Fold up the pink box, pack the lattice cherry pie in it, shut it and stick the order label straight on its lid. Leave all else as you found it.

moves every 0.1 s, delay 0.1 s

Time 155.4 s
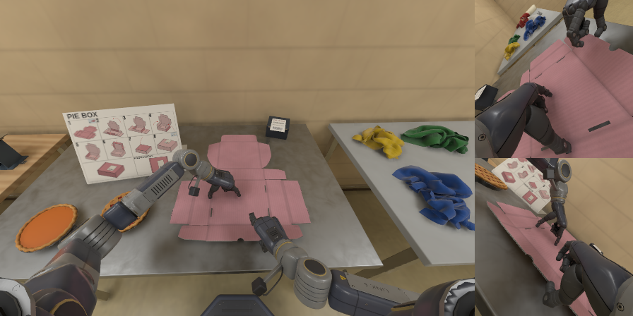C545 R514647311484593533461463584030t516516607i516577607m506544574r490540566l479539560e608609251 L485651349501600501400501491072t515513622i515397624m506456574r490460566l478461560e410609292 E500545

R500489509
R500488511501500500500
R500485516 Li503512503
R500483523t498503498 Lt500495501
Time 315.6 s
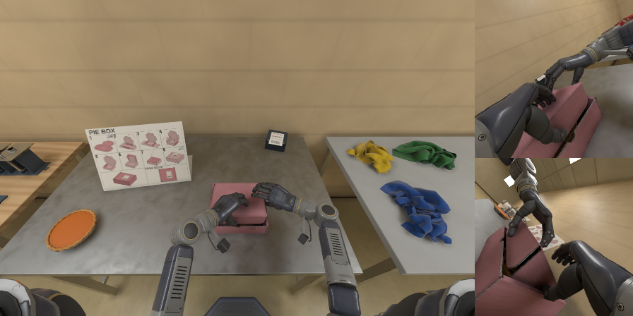C545 R521652347440566546433428516057t514512623i521584625m504584625r488585622l473587609e559636248 L500652331542587525451545426062t515492624i521415625m504415625r488415621l473413609e459633226 E500545

Rt509482498 L499504500t495495500
Rt510484498 Li501501500
Rt509484499
Lm500502500
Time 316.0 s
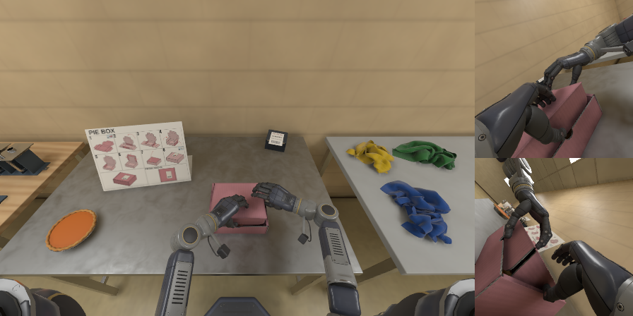C545 R521653347440566546433428516056t515513622i521584625m504584625r488585622l473587609e559636248 L500654330542587528451547427061t515491624i521415625m504414625r488415621l473413609e463631223 E500545

Rt508484499
Lm499503500e495501500
Rt509484499 Le490503500
Le488503501
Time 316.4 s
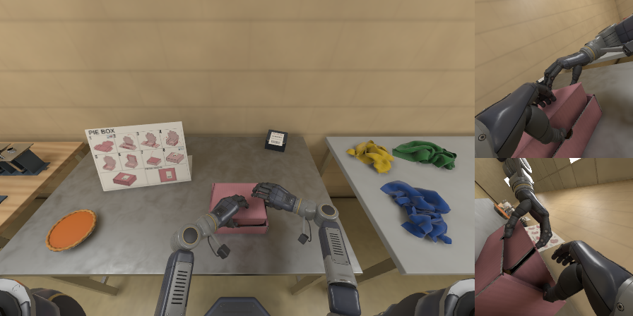C545 R521653347440566546433428516055t516514621i521584625m504584625r488585622l473587609e559636248 L500654330542587528451547427061t514491624i521415625m504414625r488415621l473413609e462631223 E500545

L499500499501500500500e491502499
Rt508484500 L499500494m500503500
R500502499 L499499489501500500500i499501500
R508490499 L499499486502500500500t497496500m501504500
